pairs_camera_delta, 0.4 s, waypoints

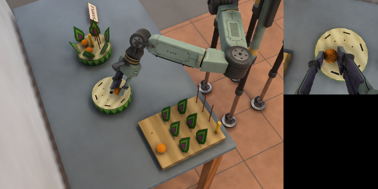R -96 -25 1307, -37 74 55, -61 -65 45, 33. Base. Camera 1913, -7 -53 -84

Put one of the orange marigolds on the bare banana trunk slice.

position x=+0 y=+2 z=+3 grip=-2 | base forward=+0 left=+0 turn_left=+0.0
